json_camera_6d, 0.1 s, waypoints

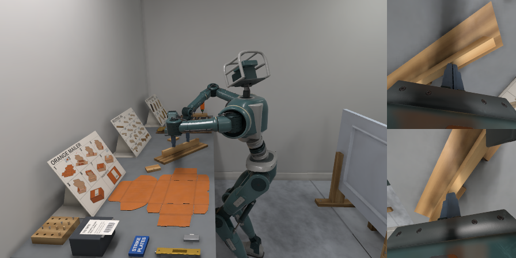R -41 79 1731, 1 95 30, -100 1 0, 0. L -135 110 1639, 2 96 30, -100 1 1, 0. Base. Camera 656, -3 -96 -29
{"right": {"position": [-0.041, 0.079, 1.731], "rotation": [0.000, 0.298, -0.955, -1.000, 0.013, 0.004], "gripper": 0.000}, "left": {"position": [-0.135, 0.110, 1.639], "rotation": [-0.007, 0.296, -0.955, -1.000, 0.014, 0.012], "gripper": 0.000}, "base": [0.000, 0.000, 0.000]}

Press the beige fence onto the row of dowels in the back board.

{"right": {"position": [-0.041, 0.080, 1.731], "rotation": [-0.003, 0.298, -0.954, -1.000, 0.020, 0.009], "gripper": 0.000}, "left": {"position": [-0.135, 0.110, 1.639], "rotation": [-0.007, 0.294, -0.956, -1.000, 0.018, 0.013], "gripper": 0.005}, "base": [0.000, 0.000, 0.000]}
